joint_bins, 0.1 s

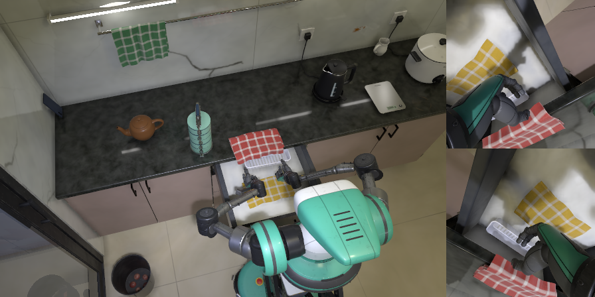R joints 77 31 -113 101 22 -63 -80, 533 -86 831, 98 0 -21, -21 0 -98, 36, tips 15 21 124, 24 72 125, 6 72 125, -10 41 66, -21 39 59. L joints 60 40 -93 104 14 -64 -94, 535 120 834, 98 0 -19, 19 0 98, 35, tips 15 -22 124, 23 -72 126, 6 -72 126, -10 -40 66, -22 -39 59. Torso joints 298. Base. Camera -283 444 2518, 50 -13 -85, -25 -97 -1

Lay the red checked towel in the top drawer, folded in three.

127 128 128 127 124 128 130 95 128 128 128 128 128 128 128 128 128 128 128 128 128 128 128 127 128 127 127 124 130 129 94 128 128 128 128 128 128 128 128 128 128 128 128 128 128 128 128 128 128 128
